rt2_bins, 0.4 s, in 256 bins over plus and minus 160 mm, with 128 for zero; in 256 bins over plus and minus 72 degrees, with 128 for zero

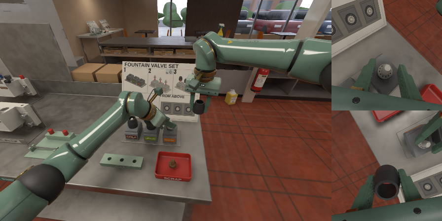R 562 -193 184, 0 -1 -100, 45 89 -1, 42. L 587 -86 99, 28 -66 -70, -91 -41 3, 40. Base. Head -7 36. Camera 154 -12 485, 80 -10 -59, -13 -99 0

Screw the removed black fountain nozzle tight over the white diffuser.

0 141 184 106 128 128 128 180 109 170 158 128 128 128 162 128 128 128 128 128
